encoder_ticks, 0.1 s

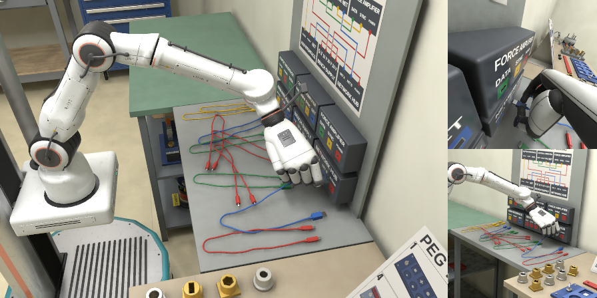R joints 10 27 86 -61 54 95, 766 -228 51, 37 0 -93, 10 -99 3, 1, tips 26 50 154, 26 80 157, 9 65 89, -15 61 79, -32 60 72. Torso joints 320. Base. Camera 428 -954 775, 11 78 -62, 99 -16 -3
2158,2352,3032,1349,2658,3130,1,26,50,154,26,80,157,9,65,89,-15,61,79,-32,60,72,320,0,0,2048

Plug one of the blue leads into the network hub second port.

2163,2318,3081,1344,2643,3146,0,29,63,147,29,66,150,9,65,87,-15,62,78,-32,61,71,320,0,0,2048
